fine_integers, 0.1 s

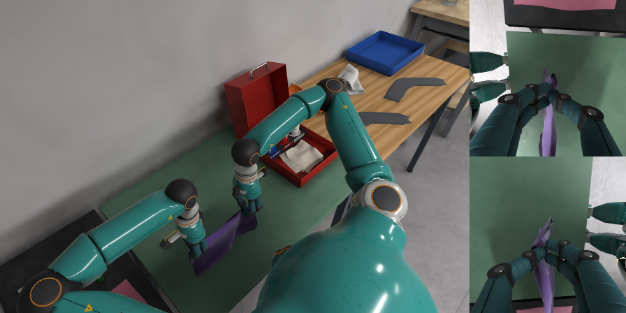R 359 -87 154, -4 1 -100, -100 0 4, 0, tips 0 -11 145, 12 4 146, -12 2 146. L 362 110 157, -3 0 -100, 100 0 -3, 0, tips 0 9 146, 12 -4 147, -12 -3 147. Base. Camera -43 319 948, 53 -48 -70, -69 -73 -2
35944,-8654,15373,22012,-22123,-516,0,0,-1123,14451,1152,436,14611,-1152,217,14643,36217,10956,15722,-22014,-22035,346,0,0,863,14587,1152,-361,14662,-1151,-318,14693,0,0,0

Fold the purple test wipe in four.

39467,-8682,12776,21780,-21894,-1000,23,0,66,13929,1152,-580,14184,-1151,-881,14114,39760,11027,13225,-21784,-21804,823,0,0,-810,13764,1152,765,14128,-1152,1026,14037,13,-1,0
